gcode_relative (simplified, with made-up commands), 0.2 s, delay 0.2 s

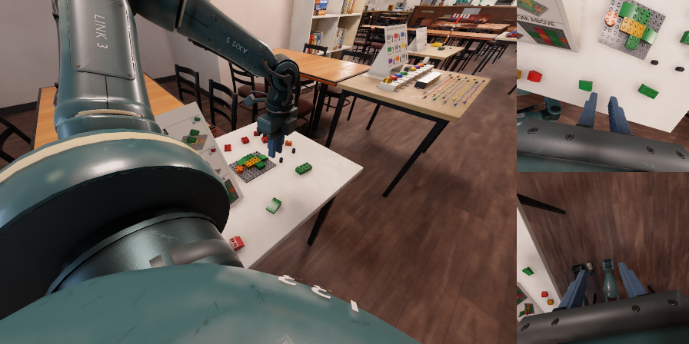R 447 -144 341, 0 -1 -100, 4 -100 1, 54. L 393 356 187, 2 1 -100, 99 12 2, 20. Base. Head 50 44. Camera 82 63 504, 47 55 -69, 77 -64 0

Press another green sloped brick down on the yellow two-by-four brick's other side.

T2 G91 G1 X-6.0 Y-12.7 Z-47.5 A-0.1 B0.2 C1.5 S20.4
